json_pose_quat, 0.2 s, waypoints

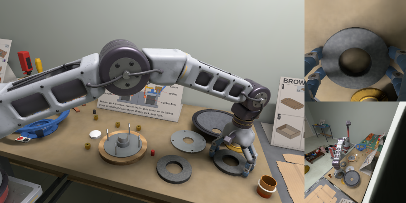R 679 -667 18, 0 0 -100, 50 86 0, 103, tips 19 -59 147, 18 60 147, -18 60 147, -18 -59 147. Base. Camera 109 -517 488, 87 22 -45, 26 -96 5
{"arm": {"position": [0.679, -0.667, 0.018], "rotation": [0.002, -0.261, -0.965, -0.001], "gripper": 0.103, "thumb": [0.019, -0.059, 0.147], "index": [0.018, 0.060, 0.147], "middle": [-0.018, 0.060, 0.147], "ring": [-0.018, -0.059, 0.147]}, "base": [0.000, 0.000, 0.000]}

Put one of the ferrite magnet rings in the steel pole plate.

{"arm": {"position": [0.679, -0.668, 0.035], "rotation": [0.001, -0.262, -0.965, -0.001], "gripper": 0.088, "thumb": [0.018, -0.019, 0.144], "index": [0.018, -0.001, 0.137], "middle": [-0.018, 0.000, 0.137], "ring": [-0.018, 0.000, 0.137]}}
